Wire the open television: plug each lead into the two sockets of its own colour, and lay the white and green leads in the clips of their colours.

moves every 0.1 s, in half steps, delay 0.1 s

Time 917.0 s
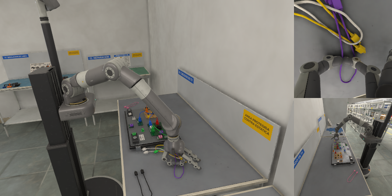C521 R530682456508600502597493479000t500488659i530622659m500507661r470623658e457546482

R498472504t500507496i500492506r500492506
R498458507i500492506r500492506
R497450510497500500500i500492506r500492506
R494446512i500492505r500492505
R494444515496500498500i500492505r500492505
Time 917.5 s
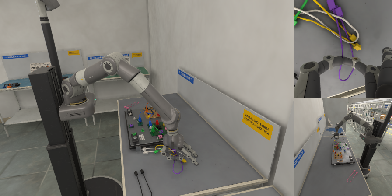C521 R530672458509600501597492479000t500488658i530612668m500506661r470611668e455539484

R494444512i500496502r500492505
R494444512497500500500i500495503r500492505
R493442508498496501500i500495503r500493504
R494442505500494503500i500495503r500496502
R493442500500494503500
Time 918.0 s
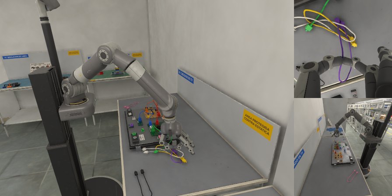C521 R528656461510600498598490481000t500488658i530602673m500506661r470600674e450526489

R493444500500492503500r500498500
R494446499501492504500r500498501
R494450499502494503500i500499500r500497501
R496464498501496502500r500497501
R497478500501496502500i500499500
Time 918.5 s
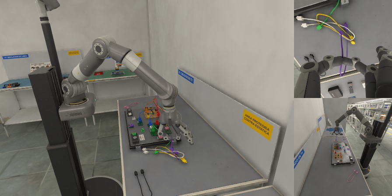C521 R526641461508600499599492487000t500488658i530599675m500506661r470597676e445518491

R500488500i500497501
hold
Ri500496501
hold
hold
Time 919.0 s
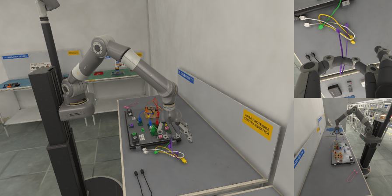C521 R526639461507600500599493489000t500488659i530595676m500506661r470594676e444517491

hold
R482502499500480500500
R460504497500458500500
R446504495500444500500
R439506496500436500500e455478467
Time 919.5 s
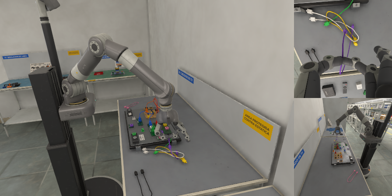C521 R520640460507600501599493510000t500488659i530594676m500506661r470594676e441515489

R438506497500432500500e452480463
R436506496500430500500
R438508494500430500500
R442510496501434502500
R456516495501446502500
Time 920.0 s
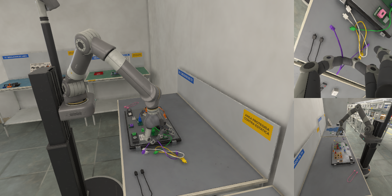C521 R501642459505600505568493573000t500488659i530594676m500506661r470594676e426509479

R471524492500458500500
R491536492500474500500
R509544488500488503500
R518548487
R523550487
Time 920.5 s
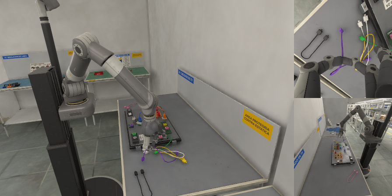C521 R499651457503600506550493587000t500488659i530594676m500506661r470594676e427514474

R523550487
R523550487
R523550487499500498500
R523550487
R520550487
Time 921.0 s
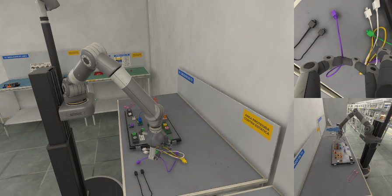C521 R506665453503600506550493586000t500488659i530594676m500506661r470594676e436526470

R520548487
R523544487
R522538489
R517528490
R516520491
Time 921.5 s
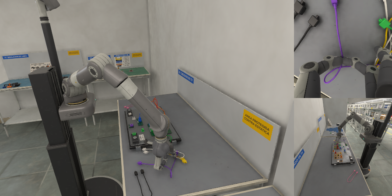C521 R512677450503600506550493587000t500488659i530594676m500506661r470594676e442538467

R512512493
R509506496
R503504498
hold
hold
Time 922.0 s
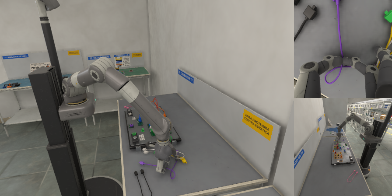C521 R514680448503600506550493587000t500488659i530594676m500506661r470596675e444542466

hold
Rt500500499i500507497m500498498r500505498
Rt500485503i500519490m500516503r500518490
Rt500476505i500524486m500530505r500521487
Rt500473504i500520487m500531504r500520486
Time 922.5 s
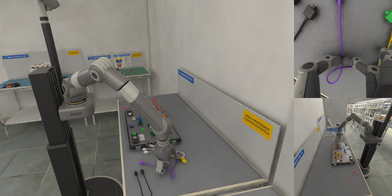C521 R514680448503600506550493587007t500482660i530606671m500512662r470606671e444542466

Rt500481502i500514489m500521502r500514489
Ri500508493m500509501
Rm500502500r500505496
Rr500503498
hold
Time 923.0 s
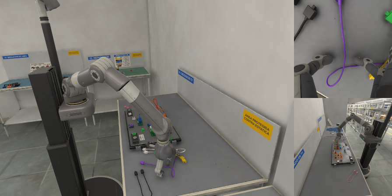C521 R514680448503600506550493587055t500460663i530624657m500538665r470624658e444542466

hold
hold
R500486500
R500470500
R500458500
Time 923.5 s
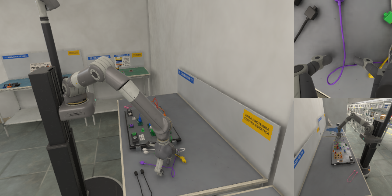C521 R514678448503600506550494587055t500460663i530624657m500538665r470625657e444542466

R500454503
R501450502
R500450500
R498460501
R500474500
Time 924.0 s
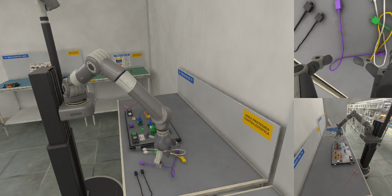C521 R514665448503600506550493587055t500460663i530624657m500538665r470625657e440533468

R500488497
hold
R500500500
hold
R504500505500504500500t500503498m500496495
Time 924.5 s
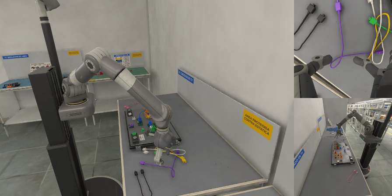C521 R514662448503600506550493587055t500460663i530624657m500538665r470625657e439531469

R522500519501520502500t500513495m500488495
R542502536502538503500
R560504553504554505500m500490498
R567502559505564504500
R572502561505568504500m500496500
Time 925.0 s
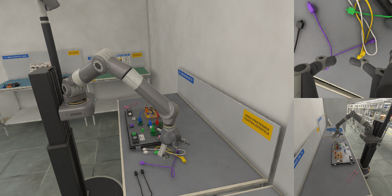C521 R525663457503600507576493565031t500471658i530624657m500526660r470625657e446534475

R572502561508568504500t500503501m500499500
R570506560507564502500t500505500i500498502m500498499r500498501
R565510553506560501500t500502500i500501500m500499500r500499500
R551514544504548499500t500500499i500499501m500496499r500499501
R533518530503532498500t500499500i500501499m500500501r500502499
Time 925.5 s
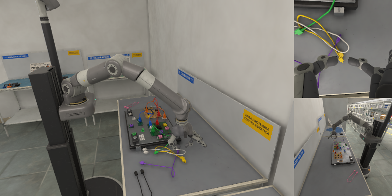C521 R544665473505599511599494509024t500475658i530624657m500523660r470623658e459542487

R519518516503516498500
R506516505502506499500
R501510502m500501500
hold
hold
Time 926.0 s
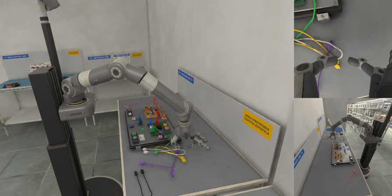C521 R547669476507599512600493497025t500474658i530625657m500523660r470624658e462547490

hold
R500520500500508500500
R500538500500516500500e505522494
R500538500
R500526497
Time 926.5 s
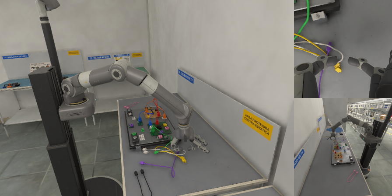C521 R547674476508599511599493490025t500474658i530625657m500523660r470624658e463549489

R500518500
R501512502
R501506502
hold
hold
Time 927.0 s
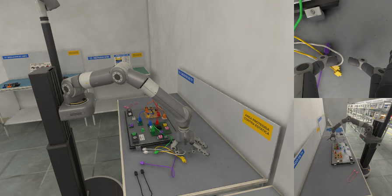C521 R547678476508599511599493490025t500474658i530625657m500523660r470624658e463553489

hold
Rt500504500m500496500
Rt500505500m500495500
Rt500505500m500495500
Rt500504500m500495500
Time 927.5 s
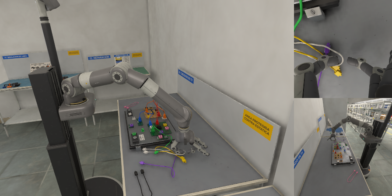C521 R547678476508599511599493490019t500477658i530625657m500519660r470624658e463553489

Rt500503500m500495500
Rt500503500m500495500
Rt500504500m500495500
Rt500504500m500495500
Rt500504500m500495500
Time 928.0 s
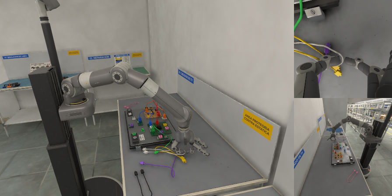C521 R547678476508599511599493490008t500482658i530625657m500513660r470624658e463553489

Rt500504500m500495500
Rt500505500m500495500
Rt500505499m500494499
Rt500506499m500494499
Rt500502498i500499501m500496498
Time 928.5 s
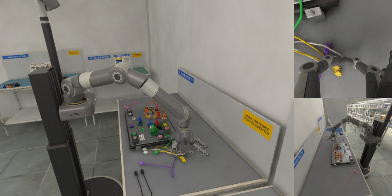C521 R547678476508599511599493490000t500486659i530625657m500508661r470624658e463553489

Rt500505496i500496504m500492495r500499501
Rt500507495i500493506m500488493r500494505
Rt500508495i500493506m500488493r500490508
Ri500492506
Ri500492506r500492506
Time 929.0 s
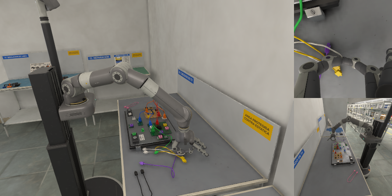C521 R547678476508599511599493490000t500487658i530618662m500506660r470617664e463553489

Ri500492506r500492505
Ri500492505r500492505
R499498498500502500500i500492505r500492505
R499492496i500492505r500492505
R501486492497504500500i500492505r500492504
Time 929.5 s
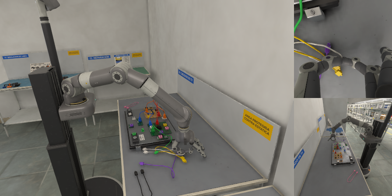C521 R547677476508599511599493489000t500487658i530607670m500506660r470606671e463553489

R505484484493510498500i500493504r500495503
R506484475491514494500r500497501
R506488468489516496500r500497501
R507490462488520497500i500498501r500498501
R509494463489522496500r500497501
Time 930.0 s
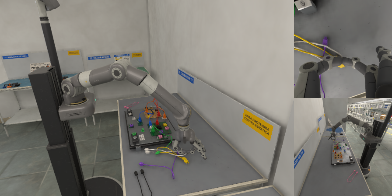C521 R549674469512599503597489478000t500487658i530599675m500506660r470598675e463549491

R508496464489524496500r500497501
R508498461492528496500i500499500
R509500463496532495500i500499500
R509504463496532495500i500499500
R508504464496528495500i500497501
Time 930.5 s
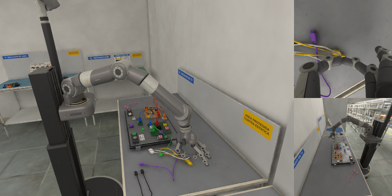C521 R551673458515599492587483454000t500487658i530597675m500506660r470594676e464549493

R508502474496522495500
R504502482498516497500
R503500490499508498500
hold
hold
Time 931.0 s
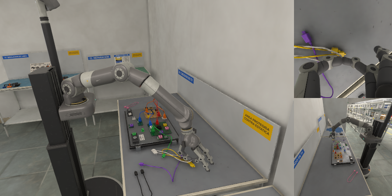C521 R553674453516598488578480441000t500487658i530594676m500506660r470594676e466552494

hold
hold
hold
R499486496
R500474493
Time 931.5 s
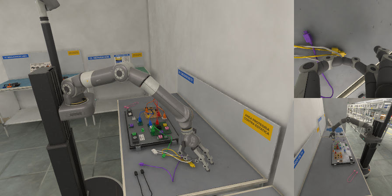C521 R553673453516598488579480441000t500487658i530594676m500506660r470594676e466552494

R498464491
R498460491
R497456492
R495452494501500502500
R490450497502500503500
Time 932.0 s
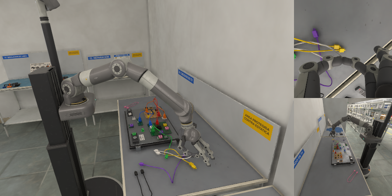C521 R552663451516598488579480441000t500487658i530594676m500506660r470594676e463546494

R490448500502500503500
R488446501502500503500
R490444500502500503500
R488446501502500503500
R488446504501500504500
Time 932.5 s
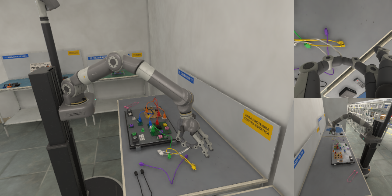C521 R549648450514599490579483441000t500487658i530594676m500506660r470594676e460537495

R487446510502500506500
R485446514504500505500
R481448514
R480446517502500503500
R482446519504500505500
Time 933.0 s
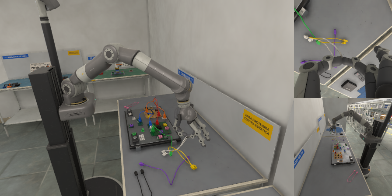C521 R545633454511599492579486441000t500487658i530594676m500506660r470594676e455527497

R482448519504500505500
R482448519504500505500
R482446519
R482450519501500504500
R485454516502500506500
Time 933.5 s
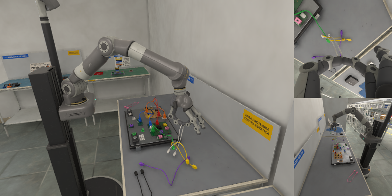C521 R540618459508600494580490440000t500487658i530594676m500506660r470594676e449518501

R488466511
R492480506
R495490504
hold
hold
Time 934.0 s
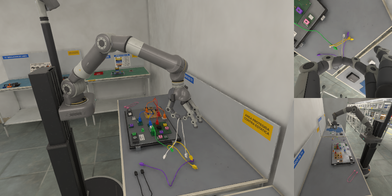C521 R537611461506600495580492440000t500487658i530594676m500506660r470594676e447514503

hold
hold
hold
hold
hold
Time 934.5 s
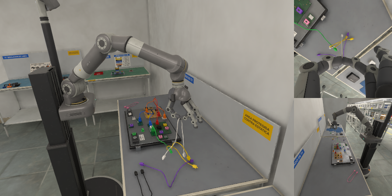C521 R537612461506600495580493440000t500487658i530594676m500506660r470594676e447514503

hold
hold
hold
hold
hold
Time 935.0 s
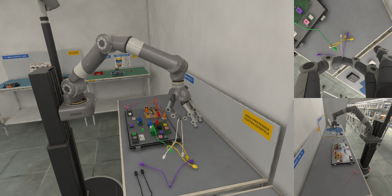C521 R537612461506600495580493440000t500487658i530594676m500506660r470594676e447514503

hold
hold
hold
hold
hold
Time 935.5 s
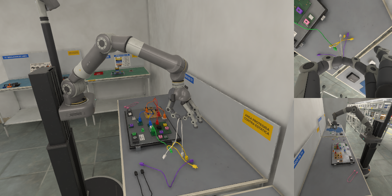C521 R537612461506600495580493440000t500487658i530594676m500506660r470594676e447514503

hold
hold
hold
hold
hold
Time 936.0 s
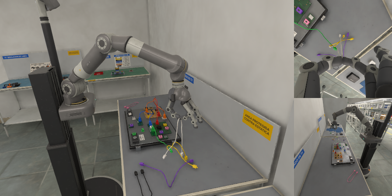C521 R537612461506600495580493440000t500487658i530594676m500506660r470594676e447514503

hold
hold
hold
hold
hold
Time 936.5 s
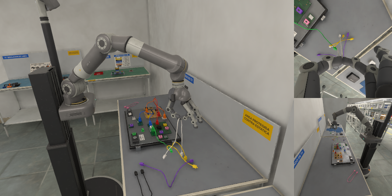C521 R537612461506600495580493440000t500487658i530594676m500506660r470594676e447514503

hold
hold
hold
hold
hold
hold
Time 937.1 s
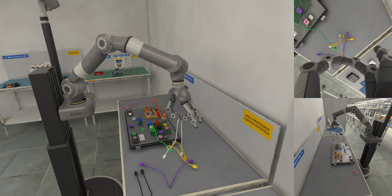C521 R537612461506600495580493440000t500487658i530594676m500506660r470594676e447514503

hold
R500482503
R499466506
R499452508
R497448510
R499446508
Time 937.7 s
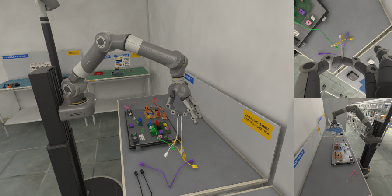C521 R537605462506600495580492440000t500487658i530594676m500506660r470594676e445512504

R499446508
R497446510
R497446510
R499448508
R498452507
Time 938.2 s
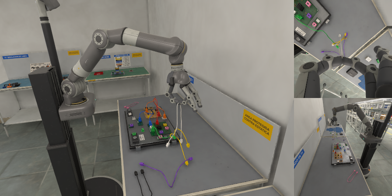C521 R537590465506600495580492440000t500487658i530594676m500506660r470594676e442509506

R499464506
R498476504
hold
R501496502
hold
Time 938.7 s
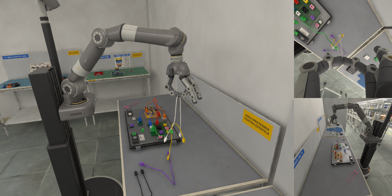C521 R536581466506600495580492440000t500487658i530594676m500506660r470594676e441507507

R500500500
hold
hold
hold
hold
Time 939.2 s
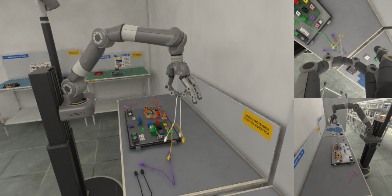C521 R536582466506600495580493440000t500487658i530594676m500506660r470594676e441507507

hold
R504496492
R509492486
R514488479
R515486476
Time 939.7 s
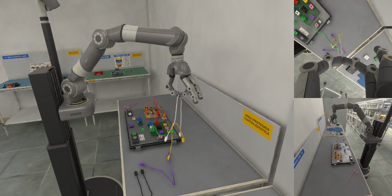C521 R537581465506600495580493440000t500487658i530594676m500506660r470594676e442509506

R515486474
R516486475
R516486475
R516486475
R515488476
